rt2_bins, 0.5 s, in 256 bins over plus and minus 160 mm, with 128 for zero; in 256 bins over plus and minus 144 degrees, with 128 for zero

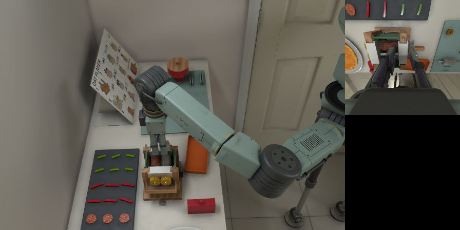R 751 -69 900, 0 0 -100, -17 -99 0, 36. Camera 781 599 1728, -8 -68 -73, -98 17 -5

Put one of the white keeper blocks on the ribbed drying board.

0 128 128 119 128 128 128 227
